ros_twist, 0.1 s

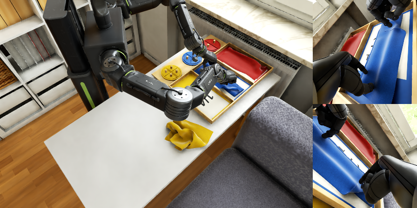R 605 -178 41, 22 -4 -98, 86 48 17, 0, tips 17 37 68, 15 40 104, 5 37 63, -8 34 56, -19 32 50. L 557 -36 23, 5 -1 -100, -98 17 -5, 14, tips 12 -21 104, 13 -58 106, 6 -37 62, -8 -34 56, -18 -32 50. Base. Camera 182 -872 926, 4 58 -81, 99 -14 -5

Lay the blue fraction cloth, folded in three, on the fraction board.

right_twist: {linear: {x: -0.017, y: 0.014, z: 0.002}, angular: {x: 0.00, y: 0.00, z: 0.00}}
right_gripper: {position: 0.000}
right_thumb: {thumb_x: 0.000, thumb_y: 0.000, thumb_z: 0.000}
right_index: {index_x: -0.011, index_y: -0.008, index_z: -0.006}
right_middle: {middle_x: 0.000, middle_y: 0.000, middle_z: 0.000}
right_ring: {ring_x: 0.000, ring_y: 0.000, ring_z: 0.000}
right_little: {little_x: 0.000, little_y: 0.000, little_z: 0.000}
left_twist: {linear: {x: 0.000, y: 0.000, z: 0.000}, angular: {x: 0.00, y: 0.00, z: 0.00}}
left_gripper: {position: 0.017}
left_thumb: {thumb_x: 0.000, thumb_y: 0.000, thumb_z: 0.000}
left_index: {index_x: 0.000, index_y: 0.000, index_z: 0.000}
left_middle: {middle_x: 0.000, middle_y: 0.000, middle_z: 0.000}
left_ring: {ring_x: 0.000, ring_y: 0.000, ring_z: 0.000}
left_little: {little_x: 0.000, little_y: 0.000, little_z: 0.000}
cmd_vel: {linear: {x: 0.000, y: 0.000}, angular: {z: 0.00}}
